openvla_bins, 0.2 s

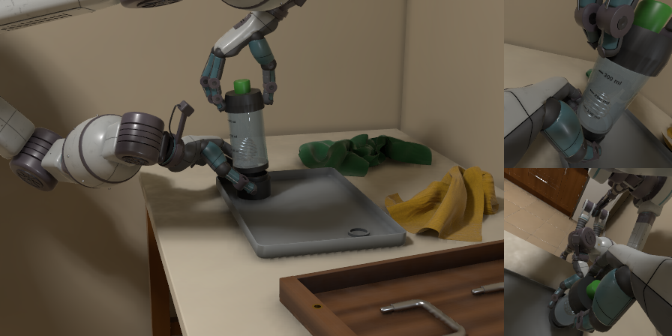R -16 -134 1481, 10 95 29, -99 12 -8, 69, tips 21 13 153, 30 102 155, 6 102 154. L -3 24 1534, 82 57 10, -8 28 -96, 62, tips 22 -16 153, 30 -98 155, 6 -99 155. Camera 498, 0 -96 -29

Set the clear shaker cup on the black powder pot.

127 134 131 127 130 127 116 128 128 128 128 128 128 128 128 128 128 128 128 128 128 128 102 128 128 128 128 128 128 128 128 128
